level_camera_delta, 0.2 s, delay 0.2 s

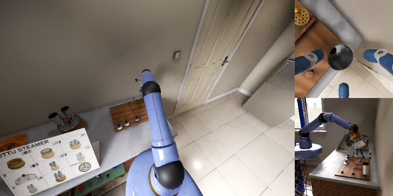R -25 614 790, -7 91 40, 77 -21 60, 69, tips 0 -43 146, 36 22 147, -36 21 147. Base. Camera 785, 0 68 73, 100 0 0

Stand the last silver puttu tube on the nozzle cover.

R500509505495500498501t500500500i500500500m500500500 B500500500
